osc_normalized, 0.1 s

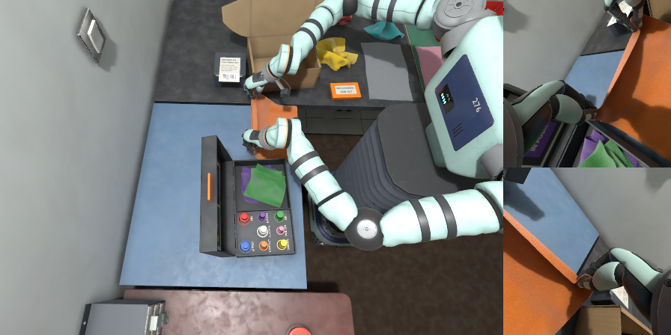R 574 -218 91, -1 -8 -100, 100 -6 0, 0, tips 11 34 105, 18 38 104, 5 42 107. L 578 -19 93, 0 0 -100, -90 43 0, 0, tips 15 -37 104, 19 -43 106, 3 -37 105. Base. Camera 601 379 870, -2 -39 -92, -100 1 2

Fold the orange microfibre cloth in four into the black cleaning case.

[0.032, 0.004, -0.009, 0.000, 0.000, 0.000, 1.00, 0.000, 0.000, 0.000, 0.000, 0.000, 0.000, 0.000, 0.000, 0.000, 0.030, 0.003, -0.009, 0.000, 0.000, 0.000, 1.00, 0.000, 0.000, 0.000, 0.000, 0.000, 0.000, 0.000, 0.000, 0.000, 0.000, 0.000, 0.000]
